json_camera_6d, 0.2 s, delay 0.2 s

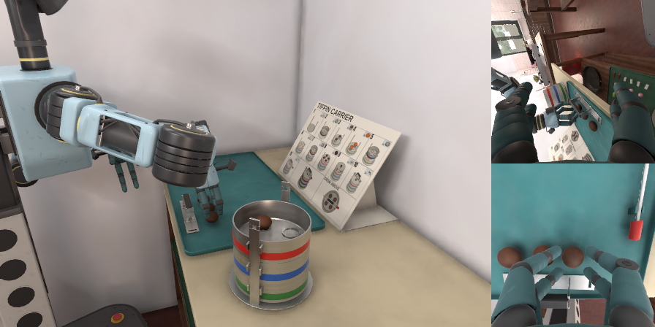R -96 125 954, 14 90 41, 31 36 -88, 32, tips 19 -24 131, 19 24 131, -19 24 131, -19 -24 131. L -368 30 1033, 39 70 -60, 0 65 76, 112, tips 19 66 131, 19 -66 131, -19 -66 131, -19 66 131. Base. Camera 523, -1 -93 -38
{"right": {"position": [-0.096, 0.125, 0.954], "rotation": [0.940, -0.252, 0.231, 0.312, 0.357, -0.880], "gripper": 0.032, "thumb": [0.019, -0.024, 0.131], "index": [0.019, 0.024, 0.131], "middle": [-0.019, 0.024, 0.131], "ring": [-0.019, -0.024, 0.131]}, "left": {"position": [-0.368, 0.030, 1.033], "rotation": [-0.923, 0.295, -0.249, 0.004, 0.652, 0.758], "gripper": 0.112, "thumb": [0.019, 0.066, 0.131], "index": [0.019, -0.066, 0.131], "middle": [-0.019, -0.066, 0.131], "ring": [-0.019, 0.066, 0.131]}, "base": [0.000, 0.000, 0.000]}

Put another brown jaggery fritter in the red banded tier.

{"right": {"position": [-0.096, 0.144, 0.962], "rotation": [0.939, -0.255, 0.230, 0.313, 0.359, -0.879], "gripper": 0.032, "thumb": [0.019, -0.024, 0.131], "index": [0.019, 0.024, 0.131], "middle": [-0.019, 0.024, 0.131], "ring": [-0.019, -0.023, 0.131]}, "left": {"position": [-0.368, 0.030, 1.033], "rotation": [-0.923, 0.295, -0.248, 0.005, 0.653, 0.757], "gripper": 0.112, "thumb": [0.019, 0.066, 0.131], "index": [0.019, -0.066, 0.131], "middle": [-0.019, -0.066, 0.131], "ring": [-0.019, 0.066, 0.131]}, "base": [0.000, 0.000, 0.000]}
